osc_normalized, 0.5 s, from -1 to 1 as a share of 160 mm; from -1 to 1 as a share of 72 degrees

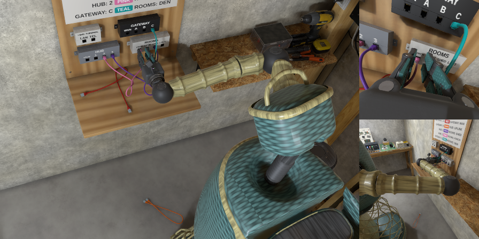R 845 1 1054, 99 -9 -9, -9 -100 2, 23. Base. Camera -175 522 2260, 45 -35 -82, -46 -88 12

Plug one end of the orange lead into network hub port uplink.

[-0.288, 0.030, 0.059, 0.000, 0.000, 0.000, 0.59, 0.000, 0.000, 0.000]
